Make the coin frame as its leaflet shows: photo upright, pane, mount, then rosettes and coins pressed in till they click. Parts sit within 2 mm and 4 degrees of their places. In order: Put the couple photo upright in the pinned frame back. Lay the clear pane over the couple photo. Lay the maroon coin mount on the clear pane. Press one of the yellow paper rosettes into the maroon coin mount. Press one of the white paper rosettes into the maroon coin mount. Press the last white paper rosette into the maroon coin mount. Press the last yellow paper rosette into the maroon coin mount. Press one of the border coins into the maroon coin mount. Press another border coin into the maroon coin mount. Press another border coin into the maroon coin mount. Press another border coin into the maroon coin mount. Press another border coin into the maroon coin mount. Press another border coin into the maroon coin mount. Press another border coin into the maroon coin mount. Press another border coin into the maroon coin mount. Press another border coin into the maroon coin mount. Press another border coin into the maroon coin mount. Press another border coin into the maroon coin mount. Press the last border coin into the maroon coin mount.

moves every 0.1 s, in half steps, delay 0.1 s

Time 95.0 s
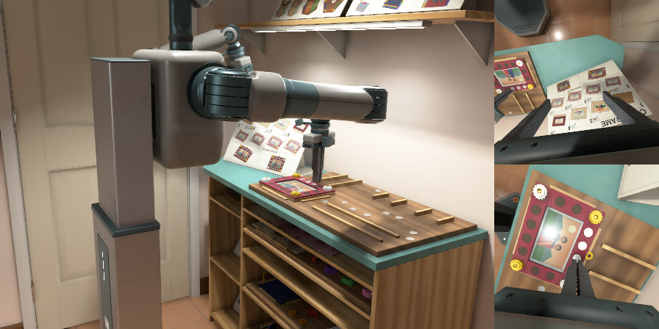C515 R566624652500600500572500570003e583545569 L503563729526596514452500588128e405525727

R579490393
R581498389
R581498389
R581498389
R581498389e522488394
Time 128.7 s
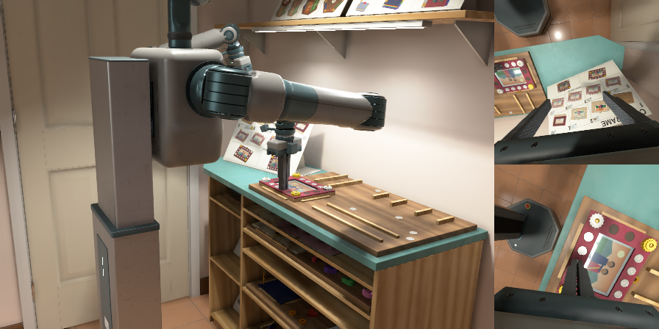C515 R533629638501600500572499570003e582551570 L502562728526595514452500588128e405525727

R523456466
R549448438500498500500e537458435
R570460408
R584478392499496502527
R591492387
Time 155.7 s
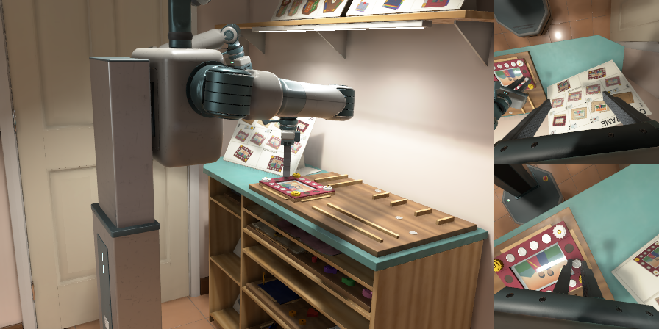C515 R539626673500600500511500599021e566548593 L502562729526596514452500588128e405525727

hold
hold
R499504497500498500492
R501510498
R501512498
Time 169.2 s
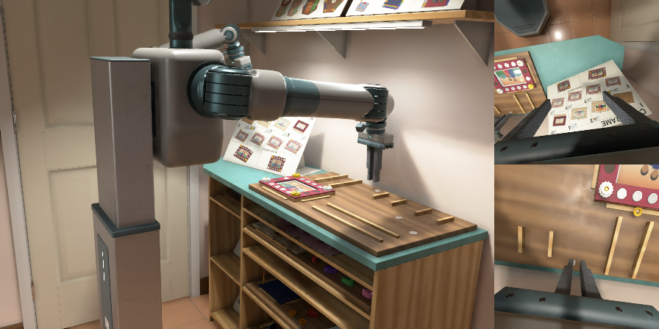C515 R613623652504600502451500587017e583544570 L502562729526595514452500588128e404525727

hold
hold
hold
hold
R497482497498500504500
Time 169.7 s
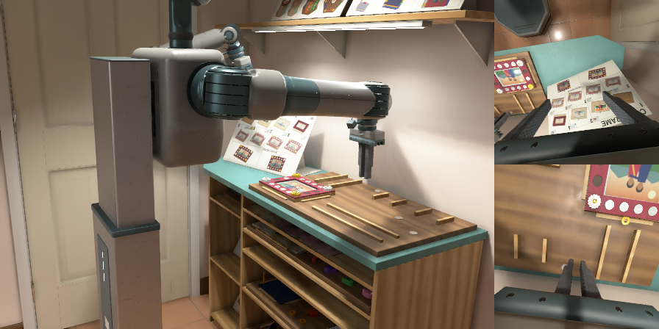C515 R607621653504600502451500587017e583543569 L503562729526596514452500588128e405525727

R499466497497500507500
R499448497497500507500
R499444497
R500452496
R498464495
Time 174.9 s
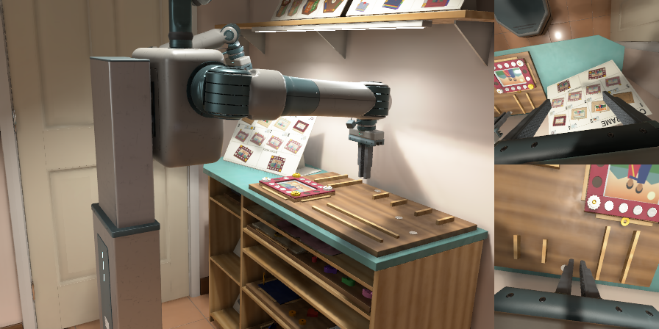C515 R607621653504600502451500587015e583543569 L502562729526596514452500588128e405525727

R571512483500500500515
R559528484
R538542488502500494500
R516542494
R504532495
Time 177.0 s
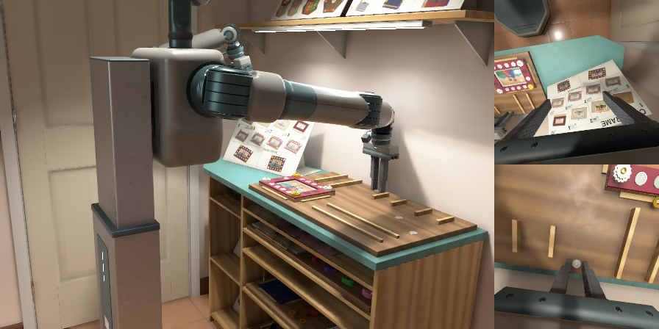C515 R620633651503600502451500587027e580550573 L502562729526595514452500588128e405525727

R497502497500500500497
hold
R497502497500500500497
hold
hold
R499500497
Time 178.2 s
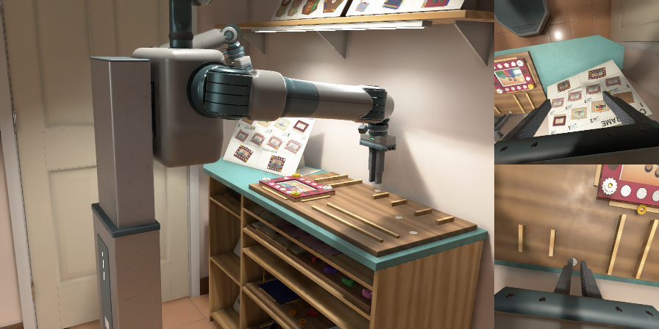C515 R615624652504600502451500587019e582546571 L503562729526596514452500588128e405525727

R449488506
R480496500500500500497
hold
hold
hold
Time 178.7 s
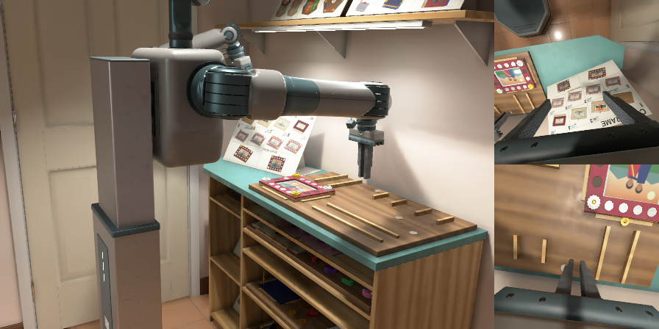C515 R607621653504600502451500587016e583543569 L503562729526596514452500588128e405525727

R500498496
R514498493498500504500
R533498490498500506500
R557504485
R569512482500500500514
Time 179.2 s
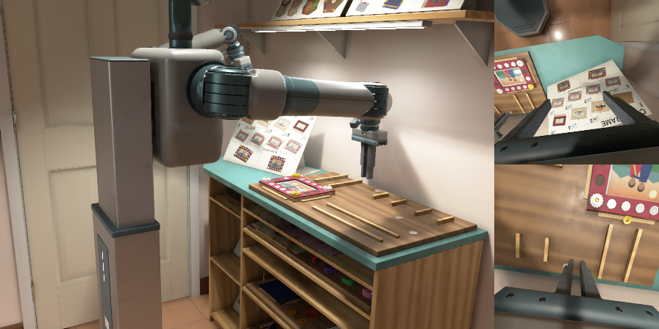C515 R610621652502600501451500587016e583543570 L502562729526595514452500588128e405525727

R560528482
R538542488502500496500
R516542494502500496500
R504532495
R500516496
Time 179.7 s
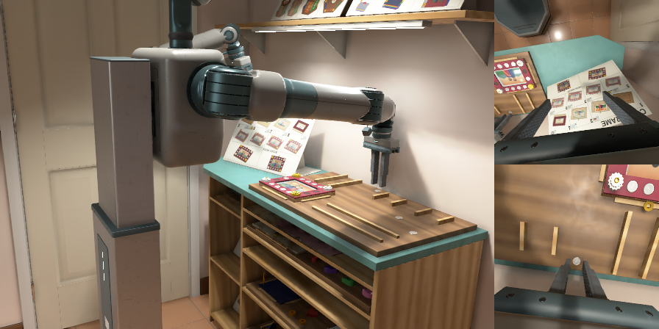C515 R619628650502600501451500587030e581547573 L502562729526596514452500588128e405525727

hold
hold
hold
hold
R498510499
R498520499
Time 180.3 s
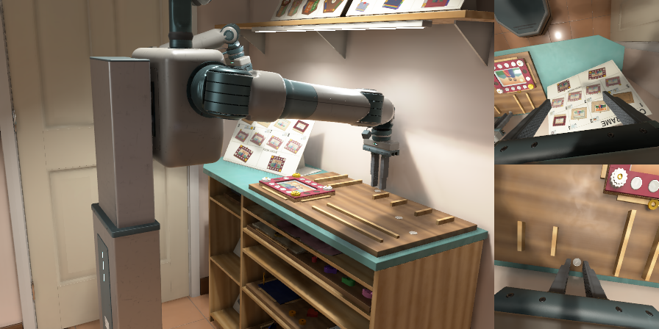C515 R619630650503600501451500587030e581548573 L502562729526595514452500588128e405525727

R498522499
R499514497
R500506496
hold
R498502495500500500497
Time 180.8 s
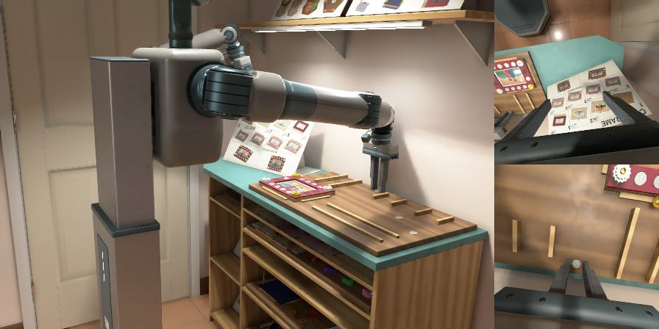C515 R619633651503600502451500587030e579550574 L502562729526595514452500588128e405525727

hold
R500502496500500500497
hold
R500502496501500498497
hold
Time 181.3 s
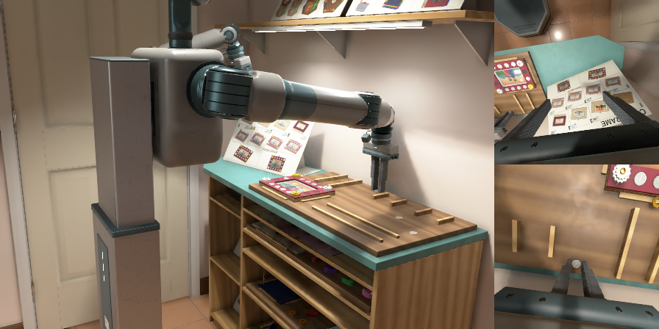C515 R619633651503600502451500587021e579550574 L502562729526595514452500588128e405525727

R498502495500500500497
R498502495500500500500
R498492495
R497472497
R487448499
R463426504
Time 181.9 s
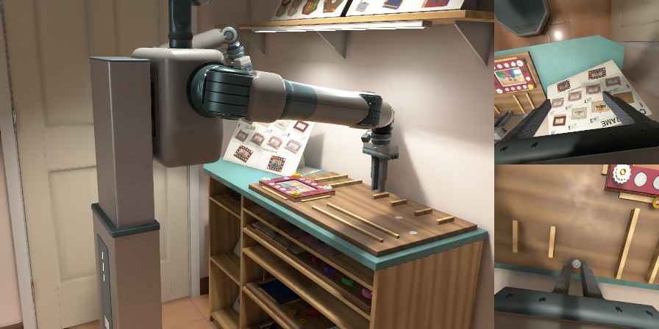C515 R619632651503600502451500587019e580550573 L503562729526596514452500588128e405525727

R430432511
R418454513
R438480508
R469494502499500502497
hold
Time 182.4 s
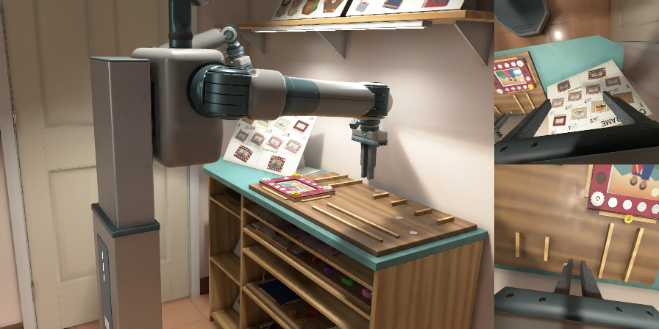C515 R608621653504600502451500587019e583543569 L502562729526595514452500588128e404525727

hold
hold
R497482497498500504500
R497466497498500506500
R499448497498500506500
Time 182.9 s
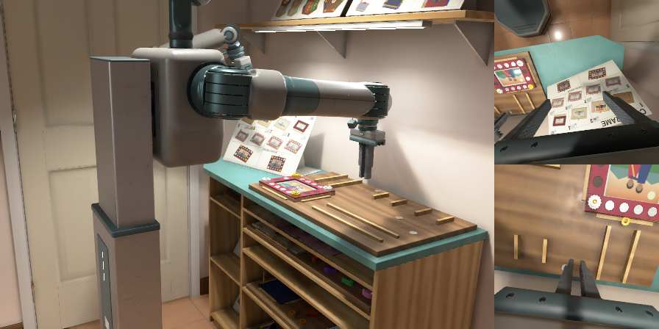C515 R607621653503600501451500587016e583543570 L502562729526596514452500588128e405525727

R499444497
R500450496
R500462496
hold
hold
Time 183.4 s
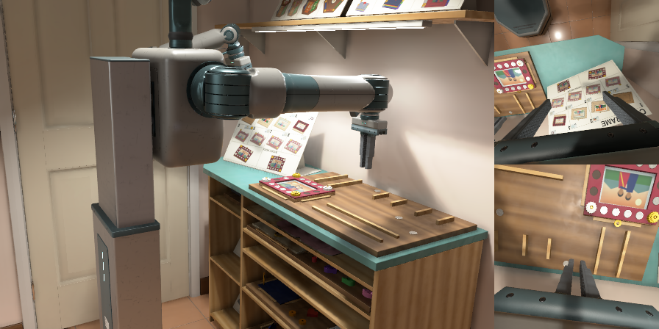C515 R607612653500600500451500587016e583538570 L502562729526595514452500588128e405525727

R497496497
hold
hold
hold
R511512494
R526530491501500498500
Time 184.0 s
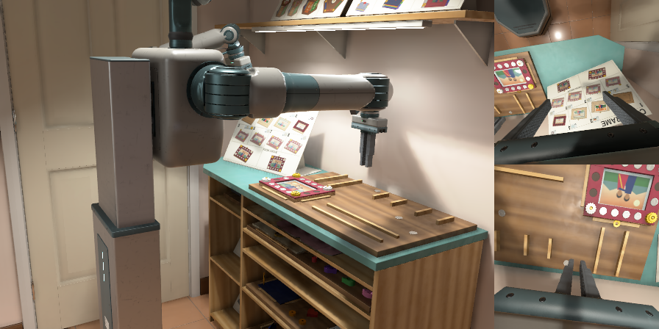C515 R607611653500600500451500587016e583537570 L502562729526596514452500588128e405525727

R545556487
R557574485502500496515
R555580484
R543574486502500496500
R526556491
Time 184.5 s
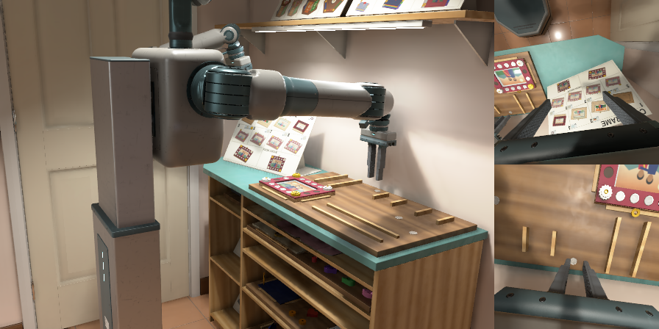C515 R617623651501600500451500587031e581544572 L503562729526596514452500588128e405525727

R511540494502500496500
hold
R500510496
hold
hold
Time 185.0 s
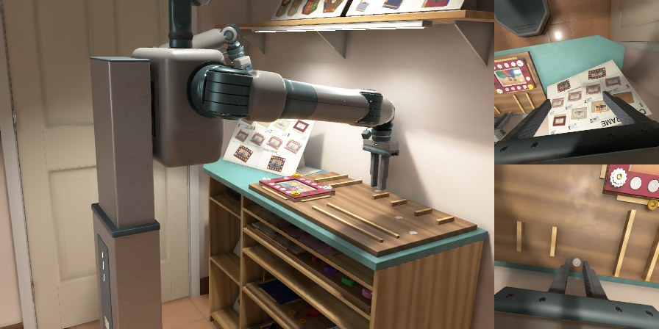C515 R619630650503600501451500587031e580549574 L502562729526595514452500588128e404525727

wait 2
R499508497
R499518497
R499520497
R499514497
hold
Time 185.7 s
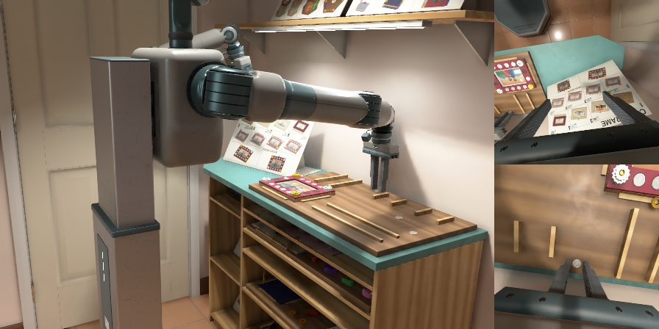C515 R619633651503600501451500587031e579550574 L502562729526595514452500588128e405525727

hold
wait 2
R499500497
R497496497
R493494495499500502500
R491494492498500506500
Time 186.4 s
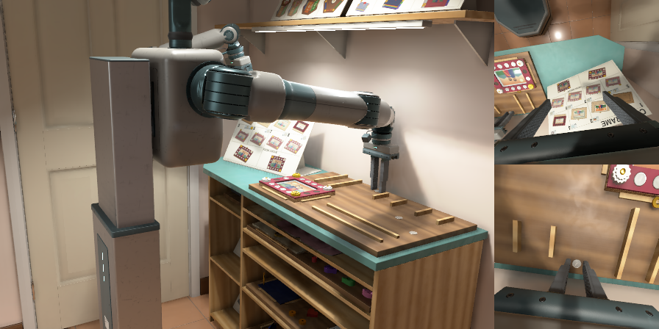C515 R619633651502600501451500587030e579550575 L502562729526595514452500588128e405525727

R491498492
R492502494
R495506496
R497506497
hold
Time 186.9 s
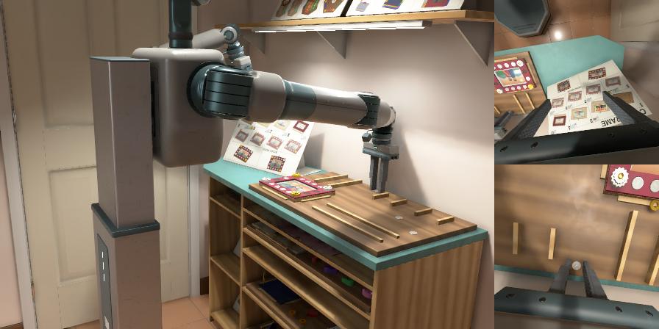C515 R618633650500600500451500587030e579551575 L502562729526595514452500588128e405525727

R497506497
hold
R497506497500500500497
hold
hold
R497506497500500500497
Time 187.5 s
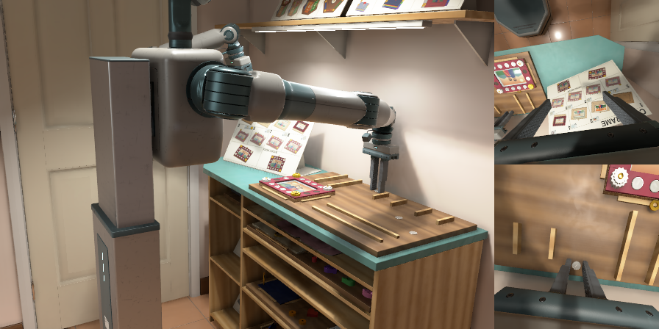C515 R618633650500600500451500587028e579551576 L502562729526595514452500588128e405525727

hold
R498506495500500500497
hold
R498506495500500500497
hold
hold
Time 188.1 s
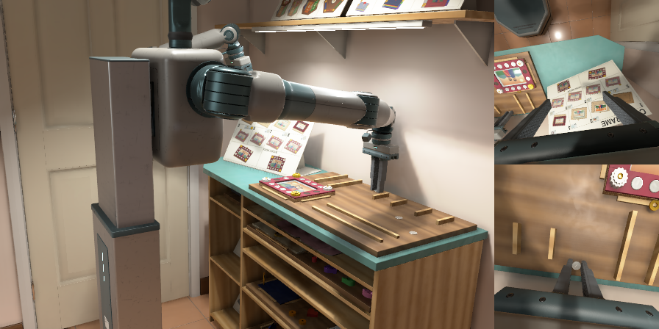C515 R618633650500600500451500587021e579551576 L502562729526595514452500588128e405525727

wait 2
R498486495
R495462496
R478436501
R452420505
R416438512
R390462518
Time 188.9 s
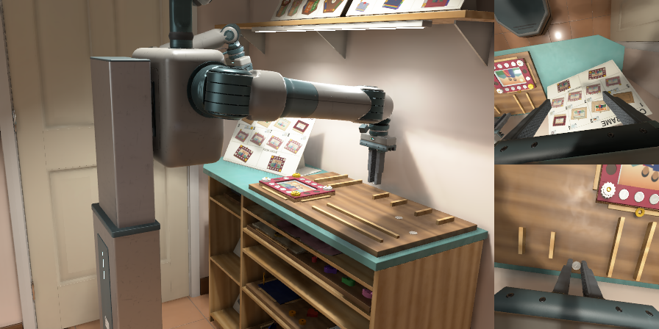C515 R614624651500600500451500587021e581546573 L503562729526596514452500588128e405525727

R370486522
R365496524
R361498525
R361498525
R360498522
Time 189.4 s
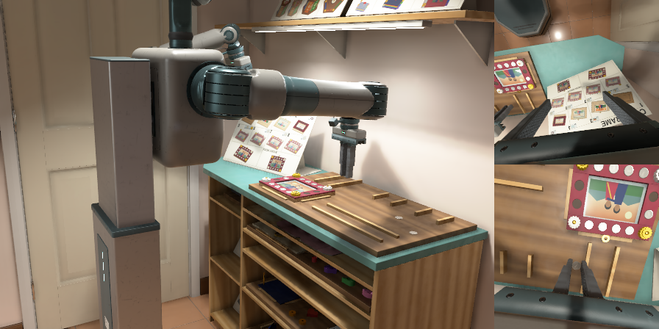C515 R588621656501600500451500587021e582543571 L502562729526596514452500588128e405525727

R362498523
R362498523
R363498524
R363498524
R362498523
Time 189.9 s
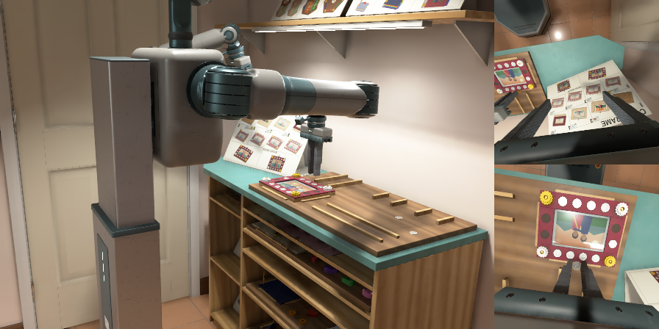C515 R560621661501600500451500587021e578543577 L502562729526596514452500588128e405525727

R362498523
R368500523
R386510521
R410520516
R442528508
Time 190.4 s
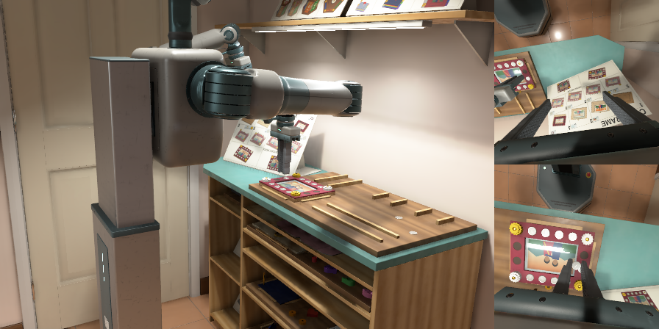C515 R534622667500600500451500587021e570544589 L502562729526595514452500588128e405525727

R471528503
R490518498
R497508497
hold
hold
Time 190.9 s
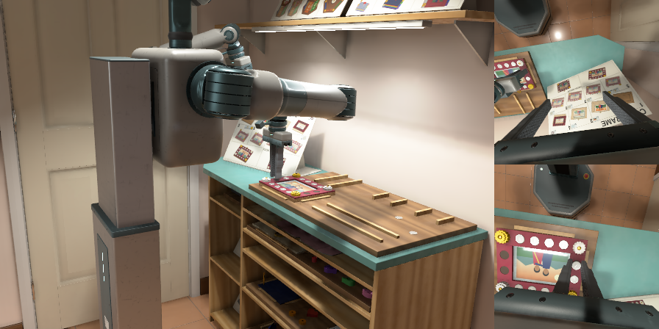C515 R529627667500600500451500587021e567547592 L503562729526596514452500588128e405525727

hold
R501504498500500500492
R503510499
R503512499
R501510498500500500510
R499504497500500500505
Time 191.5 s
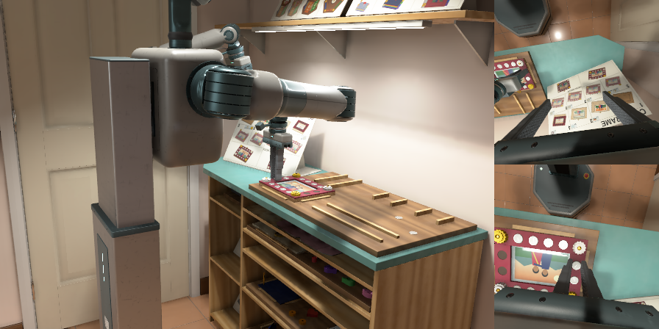C515 R529628668500600500451500587021e566548592 L502562729526596514452500588128e405525727

hold
hold
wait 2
R501498498
R503494499
R506490501
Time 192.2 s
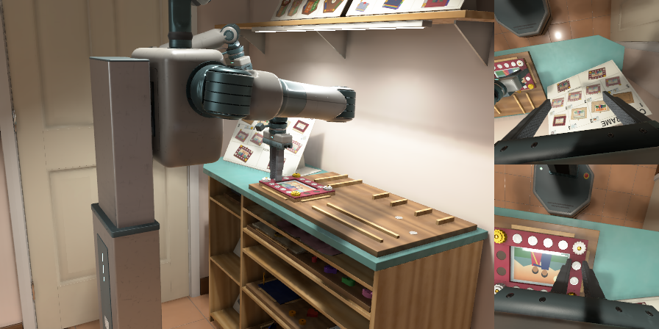C515 R529629668500600500451500587026e566549592 L502562729526595514452500588128e405525727

R506488501
hold
R501494498
hold
R499498497500500500481
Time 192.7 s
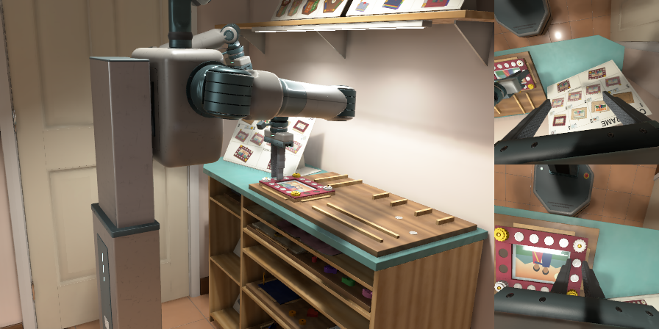C515 R530627668500600500451500587026e566548592 L502562729526596514452500588128e405525727

hold
hold
R497498497
R497506497
R499520497
R499526497
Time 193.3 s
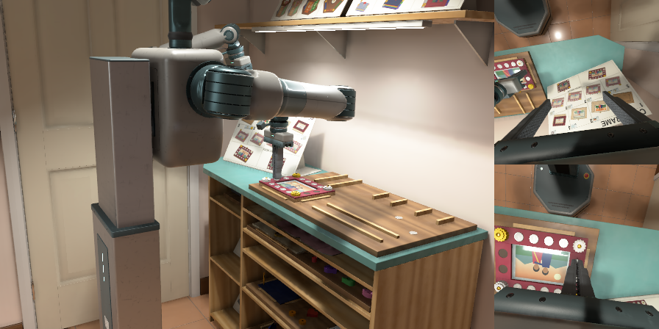C515 R530628668500600499451500587003e566548592 L502562729526595514452500588128e405525727

R499520497
hold
R499520497500500500500
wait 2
R499496497
R503474493
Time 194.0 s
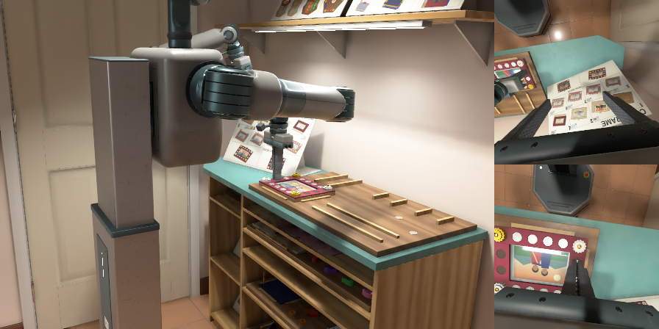C515 R530629668500600500451500587003e566549592 L502562728526595514452500588128e405525727

R526456470500504500500
R555446443502510501500
R580458417502516501500
R594478404502520501527
R599492397500522500500
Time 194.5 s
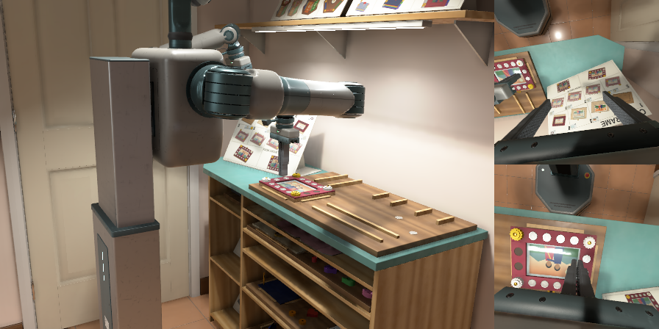C515 R537622662500600500455500589003e573544584 L502562729526595514452500588128e405525727

R602498396498522499500
R602498396498522499500
R602498396498520499500
R604498395500520500500
R604498395499520502500
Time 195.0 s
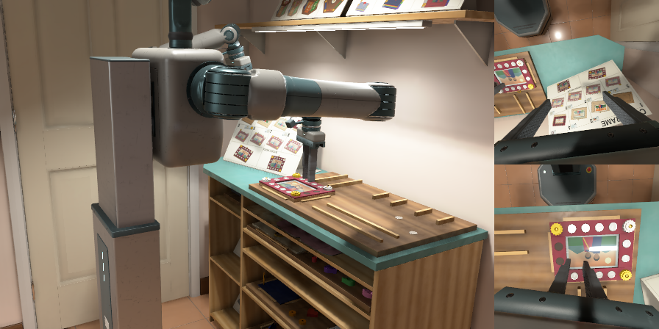C515 R558621641500600501469500595030e587543561 L502562729526596514452500588128e405525727

R604498395499522502500
R602498396497522501500
R602498396498522499500
R602498396498520499500
R603498394500520500500
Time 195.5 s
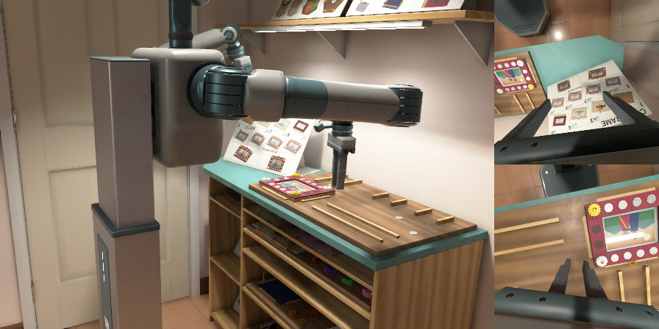C515 R579621620500600500484500599030e594542537 L503562729526595514452500588128e405525727

R603500394500522500500
R604500395500522500500
R604500395498522499500e499490408
R604498397498520499500
R598502401499520497500
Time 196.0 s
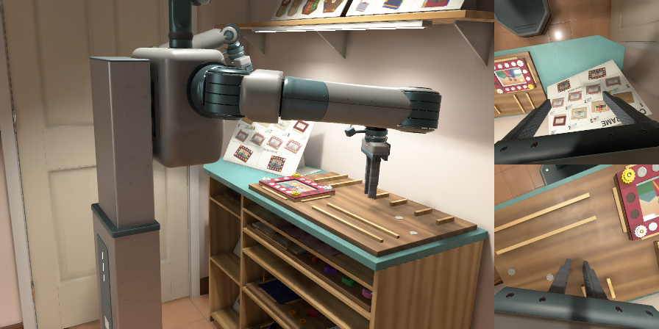C515 R601621599499600500499500600030e596542515 L502562729526595514452500588128e404525727

R579520419501516498500
R556542441501512498500
R530548465
R513542484
R503526493
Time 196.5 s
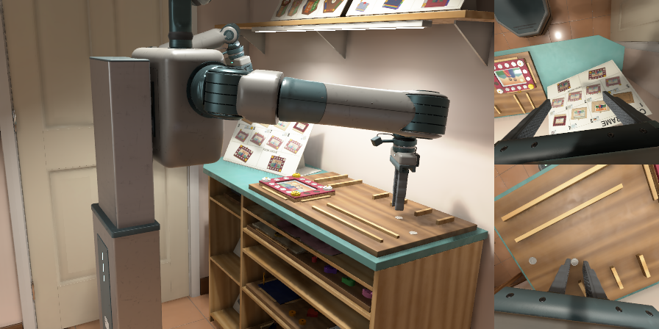C515 R616626584500600500510500600030e595543503 L502562728526595514452500588128e404525727

hold
hold
hold
hold
R501510498
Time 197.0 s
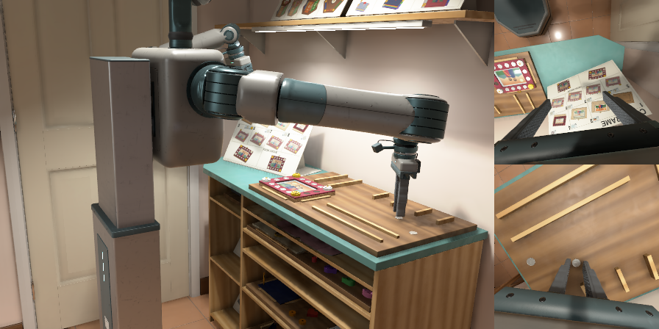C515 R617630584500600500510500600030e594545503 L502562729526595514452500588128e404525727

R503522497
R503524497
R502518496
R499508497500500500500
hold
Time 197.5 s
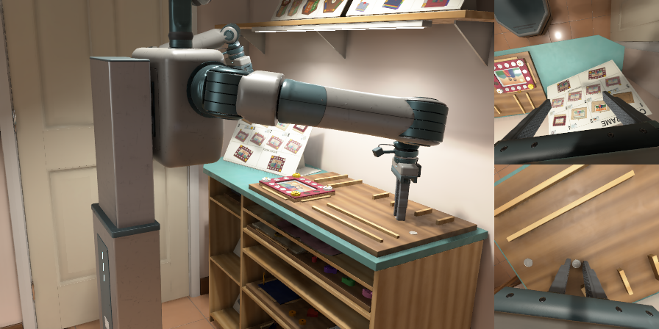C515 R617633584500600500510500600030e594547503 L502562729526595514452500588128e404525727

R499506497500500500497
hold
R499506497500500500497
hold
R499506497500500500497
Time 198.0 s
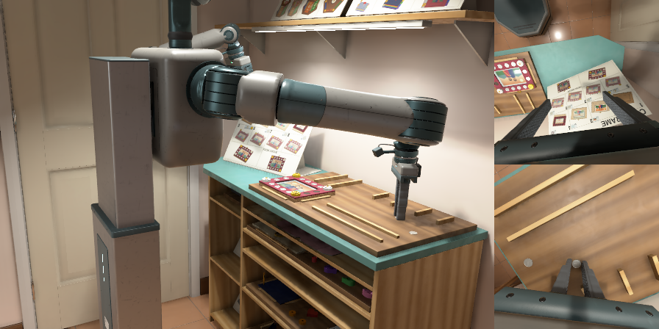C515 R617633583500600500510500600025e594547503 L502562729526595514452500588128e405525727

hold
R499506497500500500497
hold
R499492497
R499470497
R488446508
R467426527
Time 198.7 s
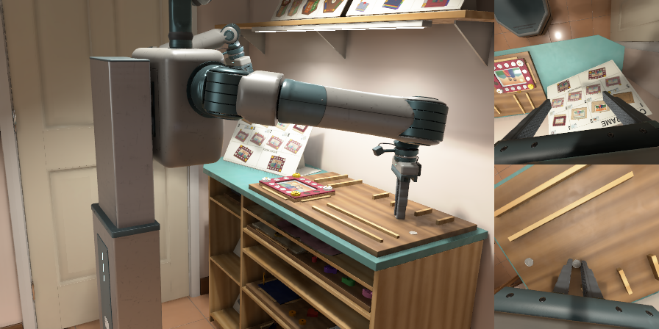C515 R617631584500600500510500600021e594546503 L503562729526596514452500588128e405525727

R439434550
R416456573e509476560
R401480588e508488578
R394494594
R391498596
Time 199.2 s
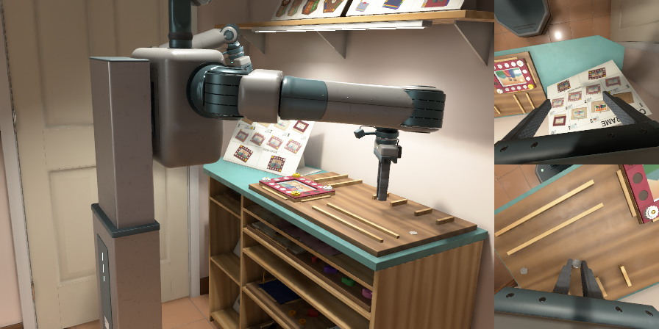C515 R603621596500600500510500600021e596541510 L502562729526595514452500588128e404525727

R389498596
R389498596
R389498596
R390498594
R391498595
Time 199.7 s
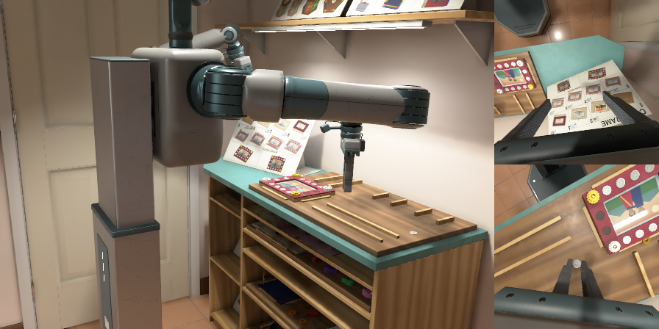C515 R581621616500600500510500600021e595542531 L502562729526596514452500588128e404525727

R399504587
R413514576
R438524554
R463530530
R484526511
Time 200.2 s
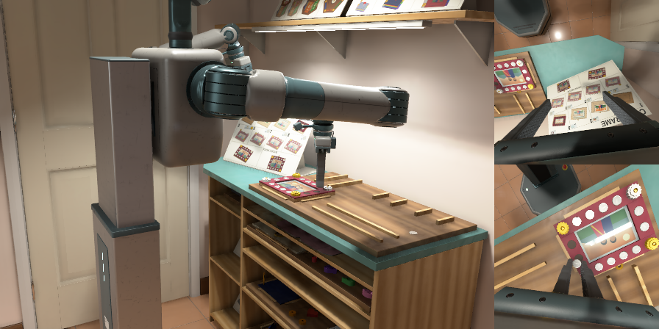C515 R563624632500600499510501600021e590545552 L502562729526596514452500588128e405525727

hold
hold
hold
hold
R500504496500500500492
R502508496
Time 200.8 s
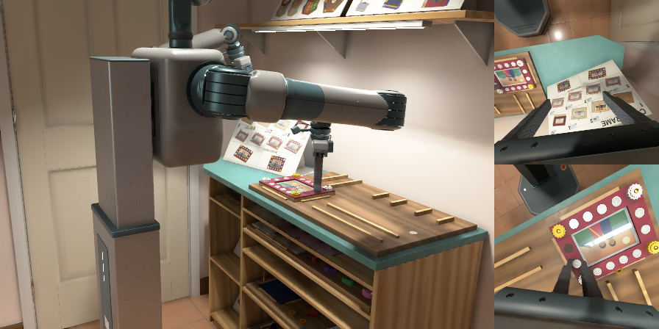C515 R562627633500600500510500600021e590547554 L502562729526595514452500588128e405525727

R502510496
R502508496500500500510
R499504497500500500505
hold
hold
